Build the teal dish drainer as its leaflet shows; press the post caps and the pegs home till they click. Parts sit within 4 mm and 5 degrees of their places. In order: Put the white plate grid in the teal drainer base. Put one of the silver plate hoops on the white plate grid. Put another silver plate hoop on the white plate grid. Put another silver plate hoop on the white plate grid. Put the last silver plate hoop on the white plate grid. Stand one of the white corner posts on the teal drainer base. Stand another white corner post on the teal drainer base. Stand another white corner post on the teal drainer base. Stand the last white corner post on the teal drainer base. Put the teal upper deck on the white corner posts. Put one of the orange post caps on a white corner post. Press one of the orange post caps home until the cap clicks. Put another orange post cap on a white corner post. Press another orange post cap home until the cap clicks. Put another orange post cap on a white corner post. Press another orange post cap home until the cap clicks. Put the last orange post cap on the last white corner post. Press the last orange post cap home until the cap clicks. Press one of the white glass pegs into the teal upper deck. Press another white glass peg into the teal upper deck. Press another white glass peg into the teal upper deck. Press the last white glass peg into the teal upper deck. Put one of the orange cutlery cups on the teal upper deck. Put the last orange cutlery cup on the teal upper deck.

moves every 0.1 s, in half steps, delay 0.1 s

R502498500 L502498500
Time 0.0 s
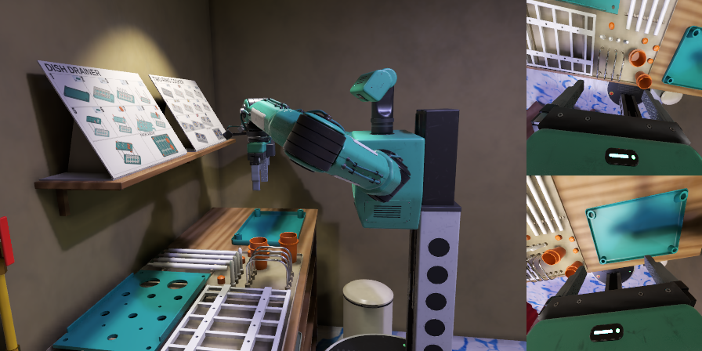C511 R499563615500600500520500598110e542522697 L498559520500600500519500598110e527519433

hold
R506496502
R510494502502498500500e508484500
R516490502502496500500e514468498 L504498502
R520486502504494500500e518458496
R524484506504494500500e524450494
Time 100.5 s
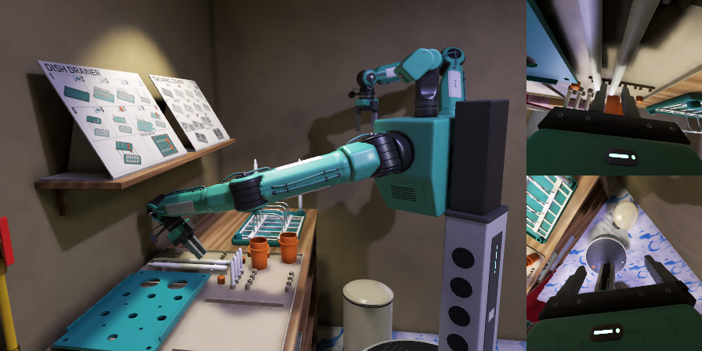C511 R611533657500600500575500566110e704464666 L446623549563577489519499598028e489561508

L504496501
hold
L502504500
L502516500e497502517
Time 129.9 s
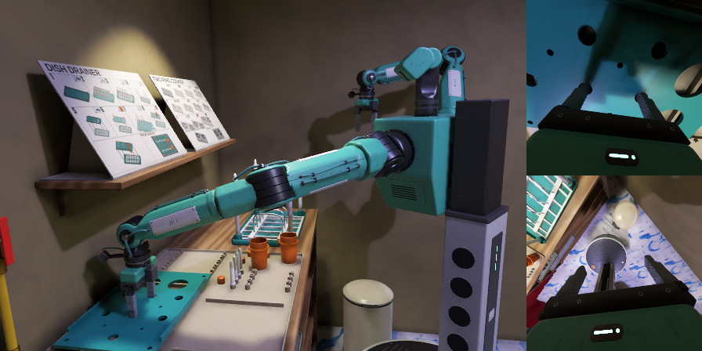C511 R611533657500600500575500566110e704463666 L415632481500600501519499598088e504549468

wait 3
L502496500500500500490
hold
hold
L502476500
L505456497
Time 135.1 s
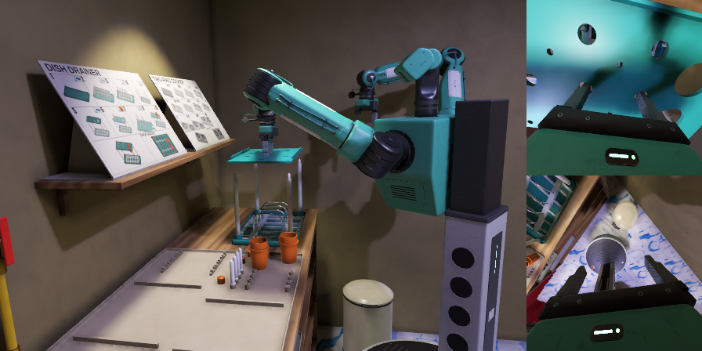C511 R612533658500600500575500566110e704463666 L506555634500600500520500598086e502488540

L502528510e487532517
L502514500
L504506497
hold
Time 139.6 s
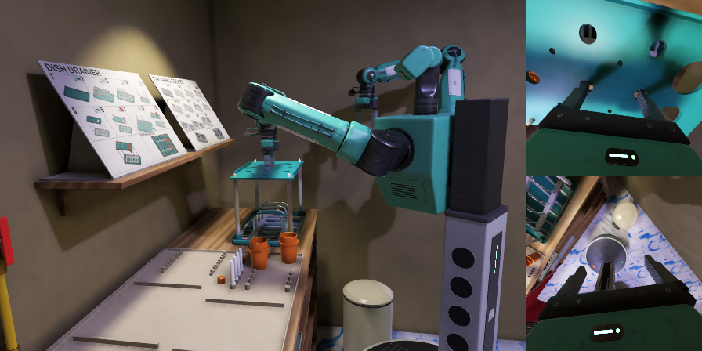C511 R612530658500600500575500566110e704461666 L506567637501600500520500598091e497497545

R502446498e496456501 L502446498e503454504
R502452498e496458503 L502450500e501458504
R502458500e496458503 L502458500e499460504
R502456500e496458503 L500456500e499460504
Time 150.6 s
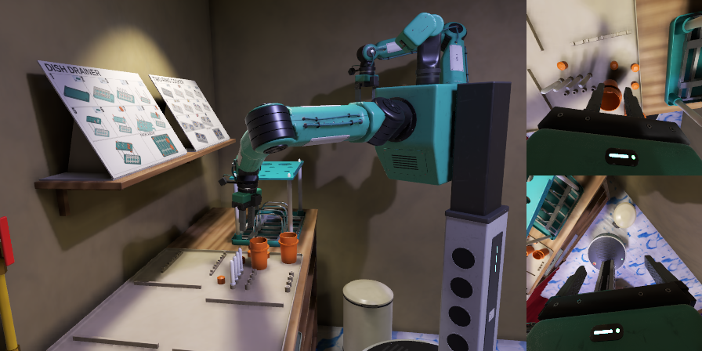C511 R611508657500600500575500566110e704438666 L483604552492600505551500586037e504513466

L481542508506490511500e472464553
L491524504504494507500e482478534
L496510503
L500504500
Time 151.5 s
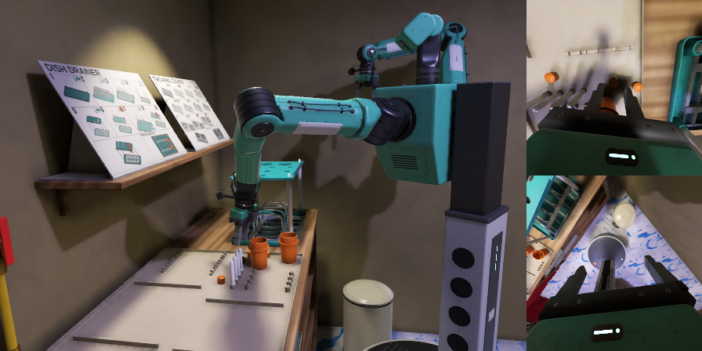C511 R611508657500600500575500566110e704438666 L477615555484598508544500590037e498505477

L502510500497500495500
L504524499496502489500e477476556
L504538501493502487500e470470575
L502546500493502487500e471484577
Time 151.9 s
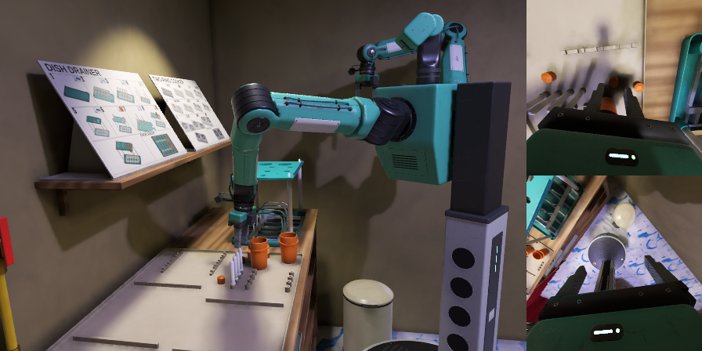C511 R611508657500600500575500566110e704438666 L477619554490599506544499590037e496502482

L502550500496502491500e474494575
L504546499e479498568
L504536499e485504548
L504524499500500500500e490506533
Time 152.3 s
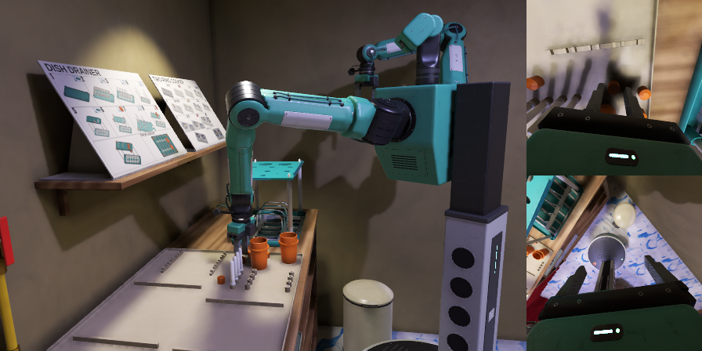C511 R611508658500600500575500566110e704439666 L478630555495600503545499589037e491500497

L502510500e495506515
hold
hold
L504498499500500500478
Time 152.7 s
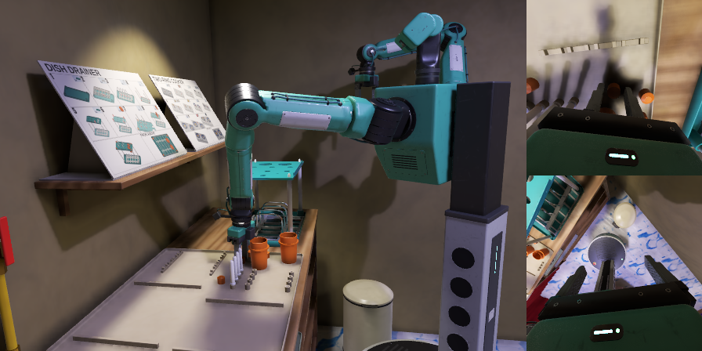C511 R611508657500600500575500566110e704438666 L477632555495600503545499589037e490501500

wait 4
L502498500500500500490
hold
hold
L502478500
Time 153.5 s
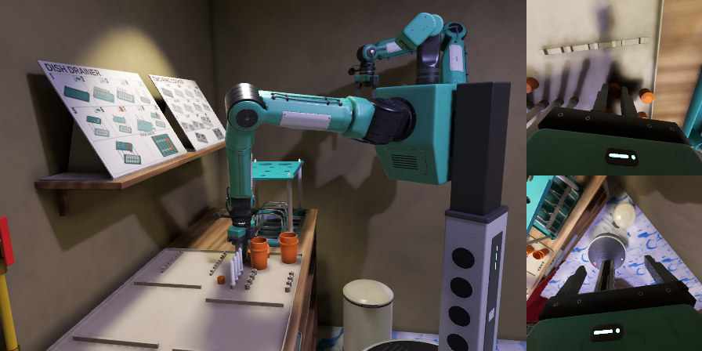C511 R611508657500600500575500566110e704438666 L478632555496600503545499589023e490501500

L502456500
L500436502
L500424508500498500500
L498410523498494500500
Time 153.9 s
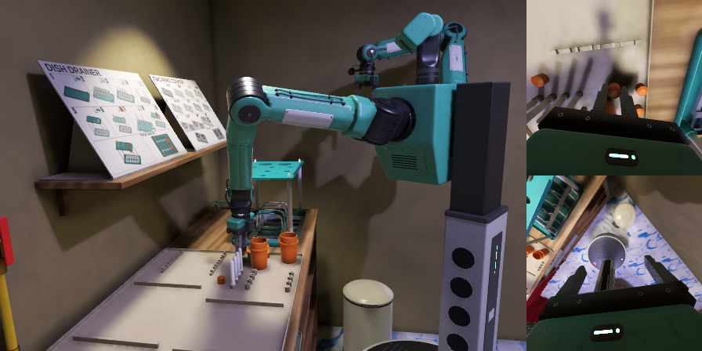C511 R611508657500600500575500566110e704438666 L477623555495600503545499589023e492498495

L498398539498492500500
L494394552500492500500
L493396557500490500500
L493398558500488500500
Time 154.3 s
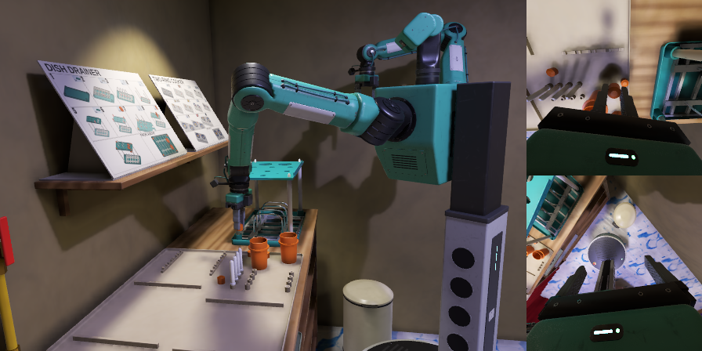C511 R611508658500600500575500566110e704438666 L476602563495600503540499591023e495489491

L493400558500490500500
L492400561500490500500
L492402563500488500500
L493404567500488500500
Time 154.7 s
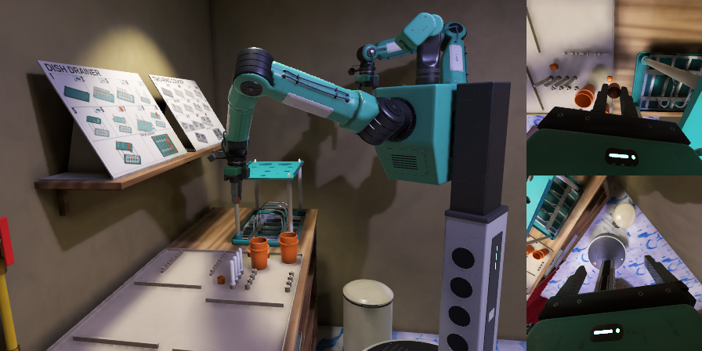C511 R611508657500600500575500566110e704438666 L474581576495600502533500594023e497480496

L495404568500488500500
L494408571500488500500
L496414570500490500500
L497430566500490502500
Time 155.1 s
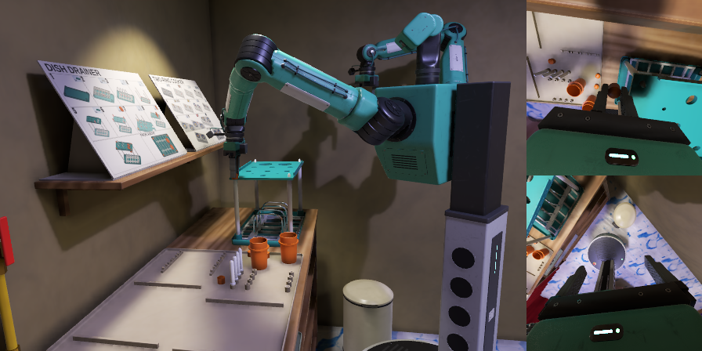C511 R611508658500600500575500566110e704438666 L473562590495600502524500597023e499470506

L497450556500492502500
L498482541500494500500
L499510527500496500500
L500526512
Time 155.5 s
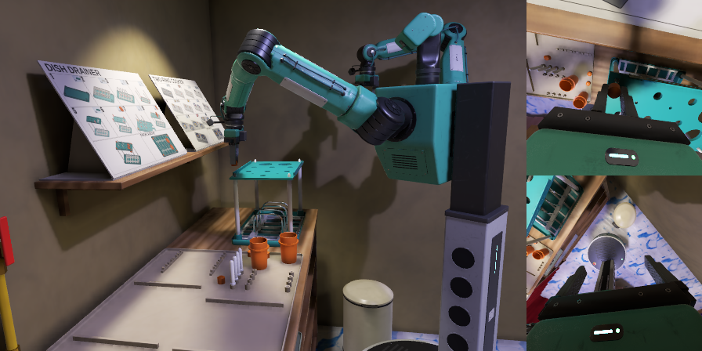C511 R612508658500600500575500566110e704438666 L472554601495600501519500598023e500465517

L500526502
L502516498
L504506497
hold
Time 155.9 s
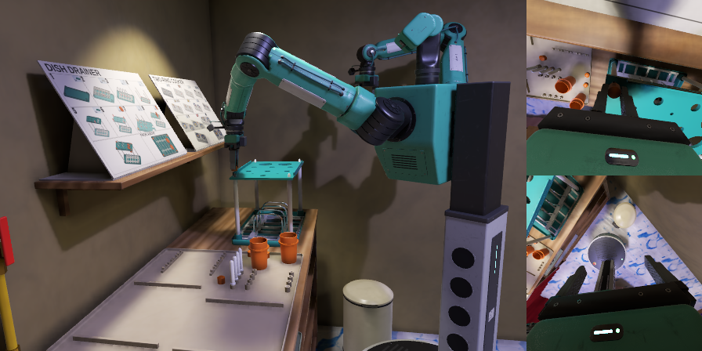C511 R611508658500600500575500566110e704438666 L472559602495600501519500598023e499466520

hold
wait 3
L502500498
hold
L502498498
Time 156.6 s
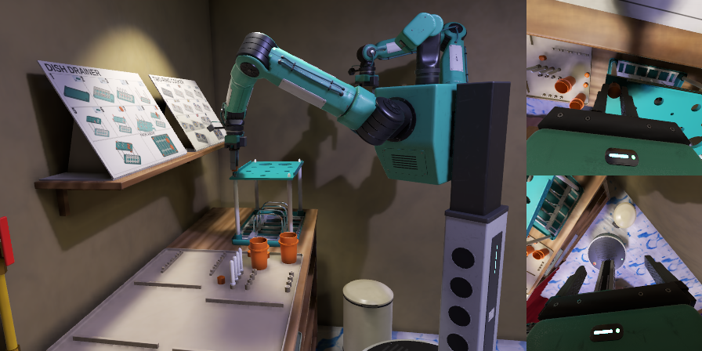C511 R611508658500600500575500566110e704438666 L472559602495600501519500598023e499467520

hold
hold
L502510500
L502522500
L502526500
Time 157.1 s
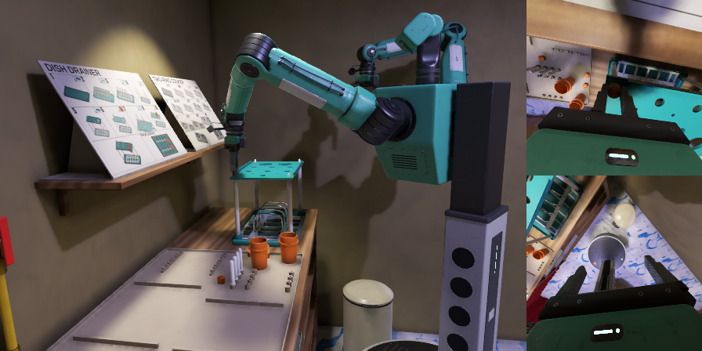C511 R612508657500600500575500566110e704438666 L472561602495600501519500598023e498467520

L502520500502500500510
L502510500502500500508
hold
L504498499
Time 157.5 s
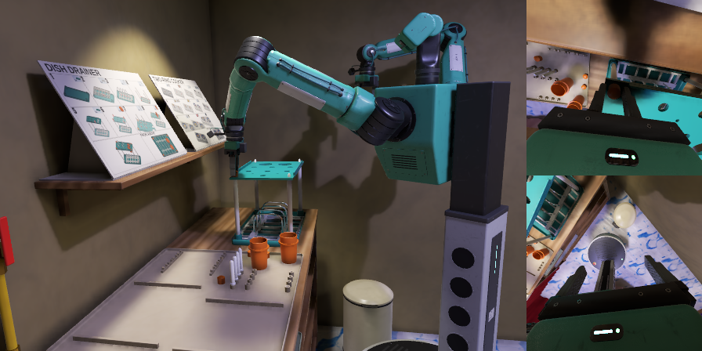C511 R611508658500600500575500566110e704438666 L472565602495600502519499598031e497469521

L504496499
L502480500
L502466500
L504470499
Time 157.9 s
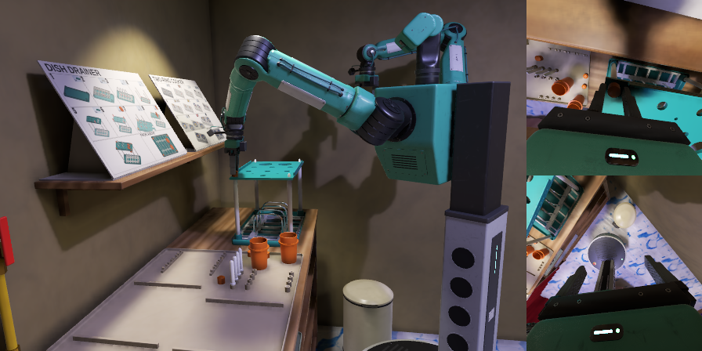C511 R611508658500600500575500566110e704438666 L472563602495600502519499598031e498468520

hold
hold
L502498498500500500469
hold
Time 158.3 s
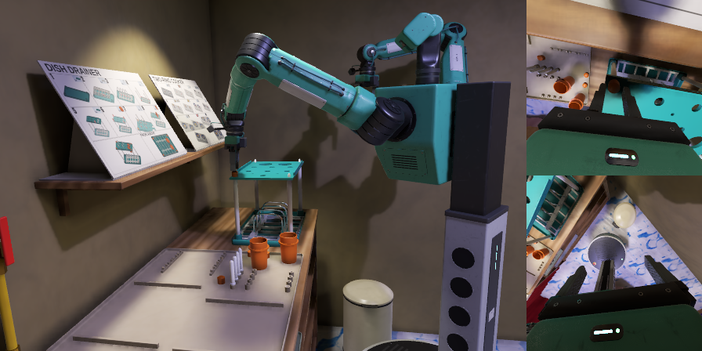C511 R612508658500600500575500566110e704438666 L472560602495600502519499598031e498467520

L502498500
hold
L502500500
L502506498
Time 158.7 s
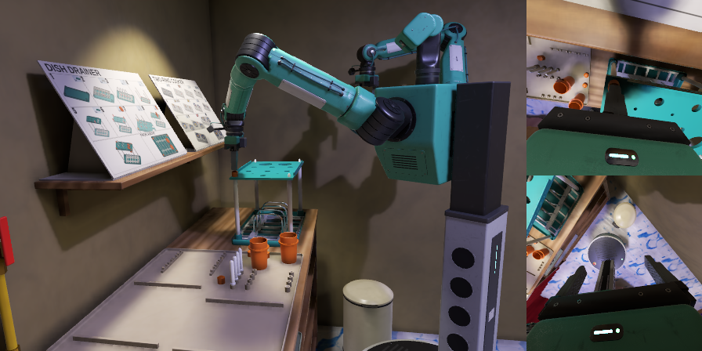C511 R612508658500600500575500566110e704438666 L472560602495600502519499598000e498467520

L502514498
L502518500
L500524498
L497532496
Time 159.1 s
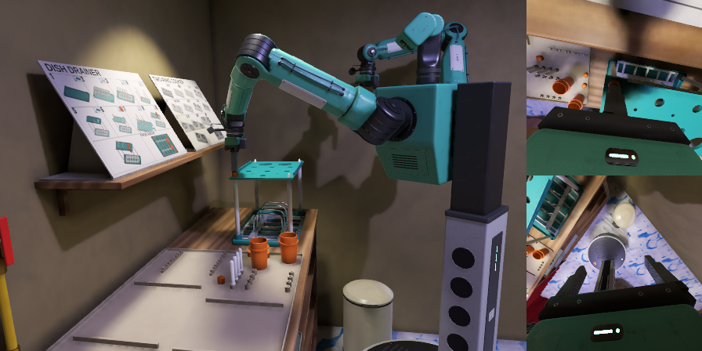C511 R612508657500600500575500566110e704438666 L472561602495600502519499598000e498468520

L497538496
L497540495
hold
hold
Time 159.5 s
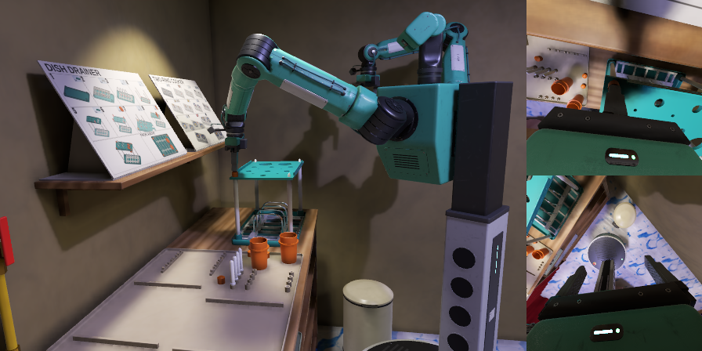C511 R613508658499600500575500566110e704438666 L472561603494600503519498598000e498468521

hold
hold
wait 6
L500518492
L500498490498500498510
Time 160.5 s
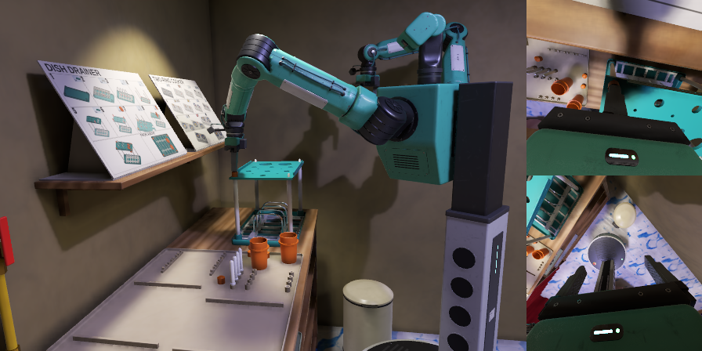C511 R612508658500600500575500566110e703438666 L472561603494600503519498598000e498468521

L503476487498500500507
L514458479500498500516
L534456458500498502500
L552470434501498504529
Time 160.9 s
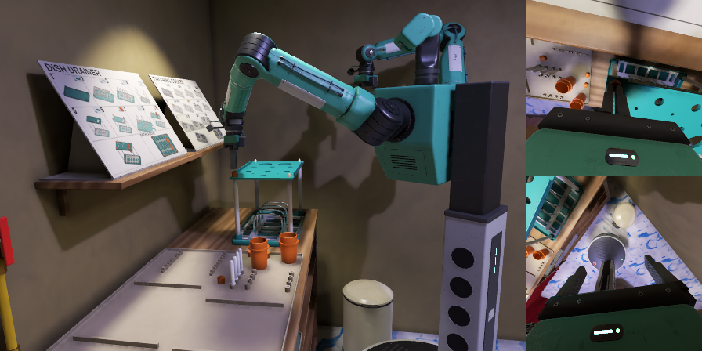C511 R611508658500600500575500566110e704438666 L472558601495600501518499598008e499466517

L554484416
L546492403500498502500
L526502395
L510510390
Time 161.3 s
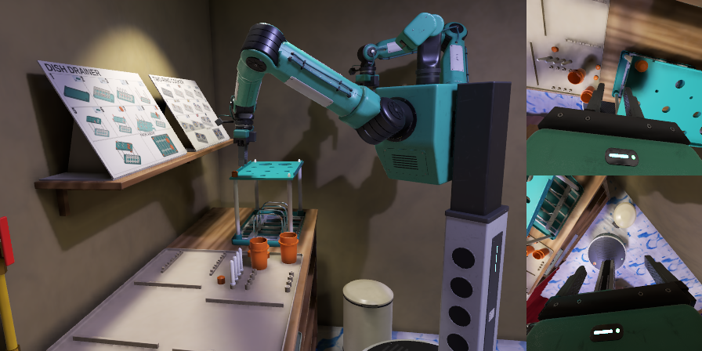C511 R612508657500600500575500566110e704438666 L482553584493600502517499598037e503465498

L499514386
L497514386e528576384
L495516397e533562403
L496514409e546510434
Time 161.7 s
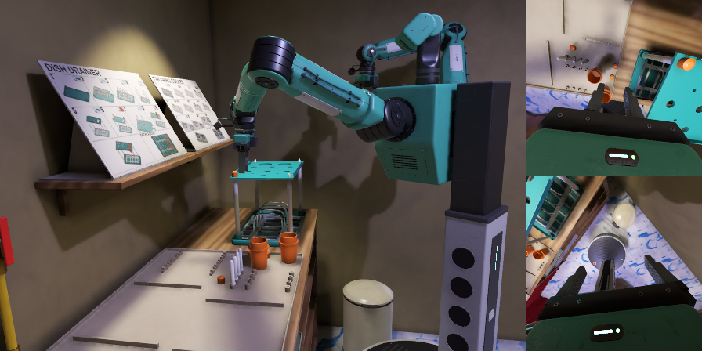C511 R611508657500600500575500566110e704438666 L482556562493600503517499599037e509478473

L496514409e558464454
L494516399e567448458
L491528394e561460461
L483544397e545476472
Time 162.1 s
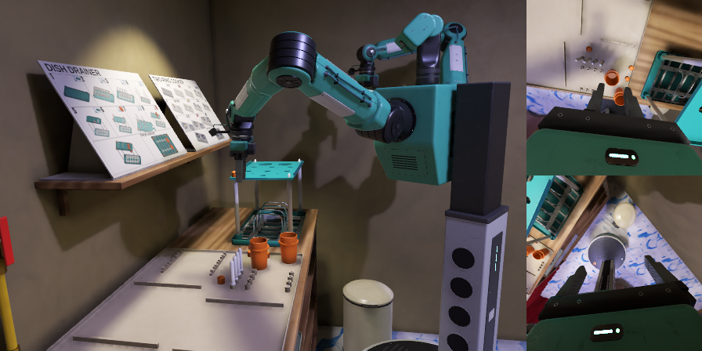C511 R611508658500600500575500566110e704439666 L481560542493600503517499598037e520475460

L476562411
L470578431
L468590451
L465598470
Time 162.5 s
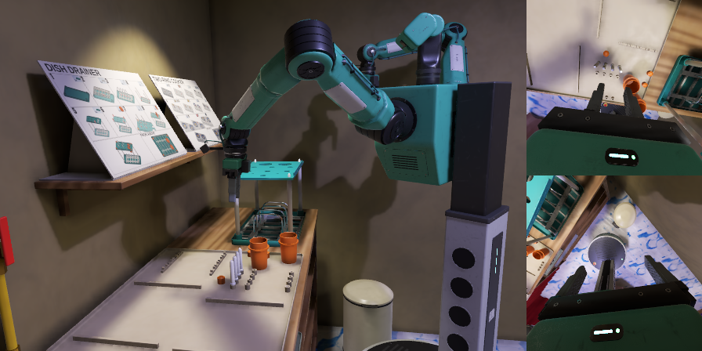C511 R612508657500600500575500566110e704439666 L476572524493600503517499599037e526474456

L466602482
L465602489
L470596492
L478584494
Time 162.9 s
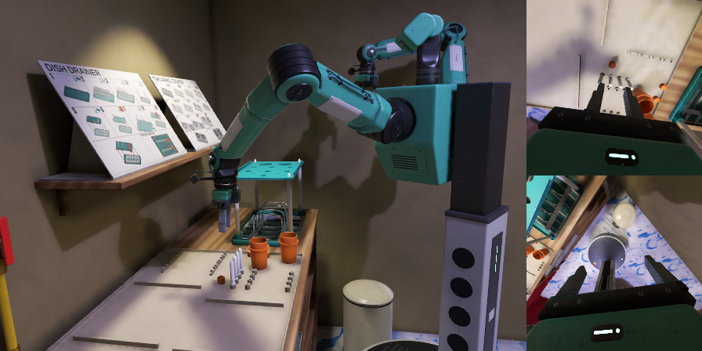C511 R611508657500600500575500566110e704439666 L468594520493600502517499599037e518486457

L487574495
L493566497
L498556498
L502540500
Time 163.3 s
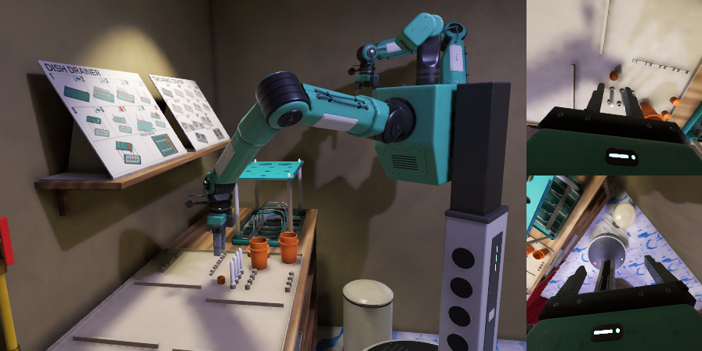C511 R611508657500600500575500566110e704439666 L464611519493600502517499599037e512499459

L502524500
L502510500
L502502500
hold
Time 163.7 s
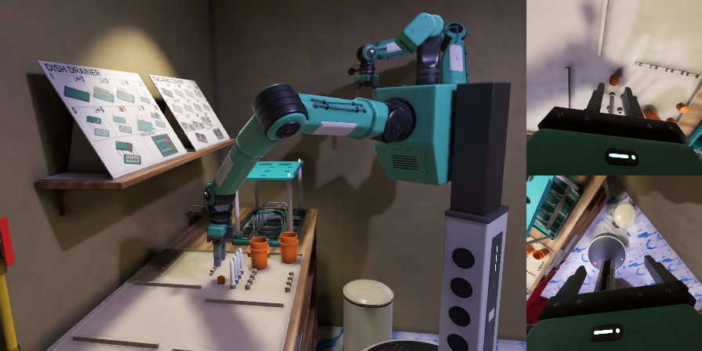C511 R611508657500600500575500566110e704439666 L463618519493600502517499599037e511504459

hold
L502512500
L502528502
L504538501
